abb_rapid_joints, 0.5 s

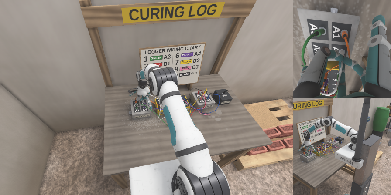R joints -6 67 64 0 48 54, 728 74 109, 0 0 -100, 67 -74 0, 2, tips 0 -8 133, 104 -34 137, 7 7 134, -6 7 134, -105 -34 136. Torso joints 884. Base. Camera 18 174 976, 63 -12 -76, -18 -98 0
MoveAbsJ [-6.3,67.4,64.2,-0.1,48.2,54.3], vmax, fine, tool0;
g_MoveTo 1.9;
Set_thumb [0.0,-8.0,133.1];
Set_index [104.0,-33.8,137.0];
Set_middle [6.5,6.6,133.7];
Set_ring [-6.1,7.4,133.8];
Set_little [-104.8,-34.0,135.7];
Set_torso [883.8];
Set_base [0.0,0.0,0.0];

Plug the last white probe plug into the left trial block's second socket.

MoveAbsJ [-6.3,69.5,62.8,-0.2,47.6,54.3], vmax, fine, tool0;
g_MoveTo 0.0;
Set_thumb [0.0,8.1,119.3];
Set_index [100.0,-32.5,140.2];
Set_middle [-4.6,-5.6,120.9];
Set_ring [3.8,-4.8,121.1];
Set_little [-92.5,-30.3,143.4];
Set_torso [883.0];
Set_base [0.1,-0.2,0.0];
